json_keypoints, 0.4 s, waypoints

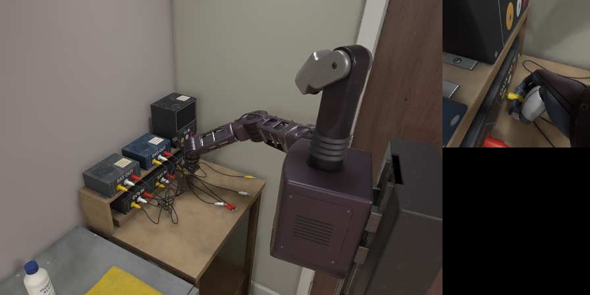R 589 -426 846, 54 16 -82, -20 -93 -31, 0, tips 13 29 89, 16 47 91, 6 37 53, -8 36 47, -18 35 43. Base. Camera 56 538 1619, 30 -80 -51, -93 -37 3
{"arm": {"points": [523.9, -444.9, 944.8, 591.3, -416.3, 849.2, 587.3, -434.9, 843.0], "thumb": [13.2, 29.5, 89.1], "index": [15.7, 46.5, 90.8], "middle": [5.6, 37.4, 53.1], "ring": [-8.3, 35.8, 46.9], "little": [-18.3, 35.4, 42.7]}, "base": [0.0, 0.0, 0.000]}

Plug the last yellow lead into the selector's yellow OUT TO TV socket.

{"arm": {"points": [534.7, -439.6, 946.8, 604.4, -415.6, 851.6, 599.4, -434.0, 845.4], "thumb": [18.4, 52.4, 74.0], "index": [20.9, 25.0, 74.2], "middle": [5.6, 37.5, 53.1], "ring": [-8.3, 36.0, 46.6], "little": [-18.1, 35.5, 42.8]}, "base": [0.1, 0.0, 0.000]}
